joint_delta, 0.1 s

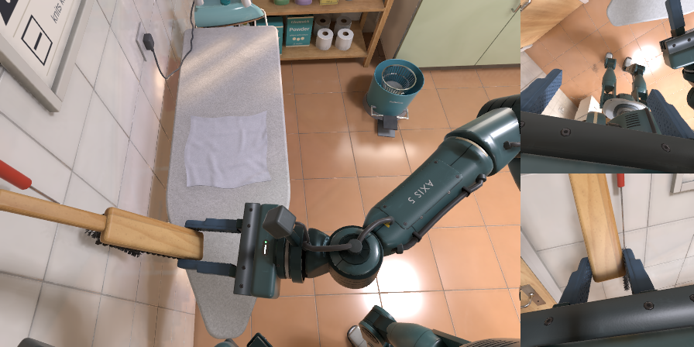R joints 123 11 -99 96 43 -46 81, 538 146 1331, 80 57 -20, 60 -80 9, 41. L joints 164 23 -137 65 -31 115 -153, 386 229 1435, 0 0 -100, 0 -100 0, 110. Torso joints 451. Camera 394 153 1753, 32 -31 -90, -73 -68 -2

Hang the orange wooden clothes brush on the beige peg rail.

R476455505445449505525490 L500499500498500501500500
